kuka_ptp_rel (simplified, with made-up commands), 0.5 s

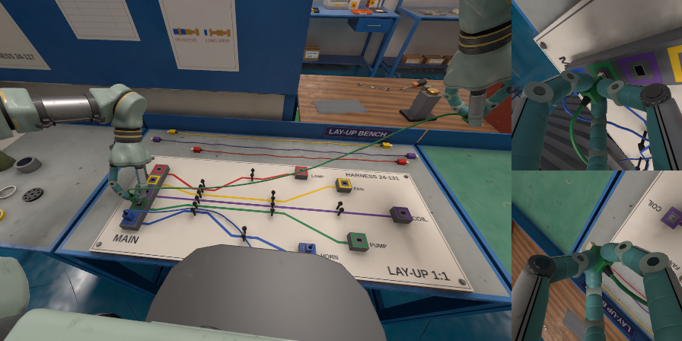R joints 136 40 -127 95 -133 135 79, 489 -396 1121, 0 -56 -83, -1 83 -56, 8, tips 0 -7 143, 14 5 146, -14 4 146. L joints 106 55 -122 96 -106 121 -6, 371 372 893, -54 2 -84, 84 2 -54, 10, tips 0 9 143, 14 -5 145, -14 -5 145. Torso joints 308. Base. Camera 103 9 1341, 66 7 -75, 10 -99 0

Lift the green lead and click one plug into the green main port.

R: PTP_REL {A1 -0.44, A2 -0.91, A3 0.58, A4 0.00, A5 0.36, A6 0.31, A7 0.78}
R: GRIP(0.0)
R: SET_thumb({thumb_x 0.0, thumb_y -0.8, thumb_z 1.0})
L: PTP_REL {A1 -1.72, A2 -0.18, A3 0.34, A4 -0.37, A5 0.04, A6 -1.55, A7 0.74}
L: GRIP(0.6)
L: SET_thumb({thumb_x 0.0, thumb_y 0.7, thumb_z 1.2})
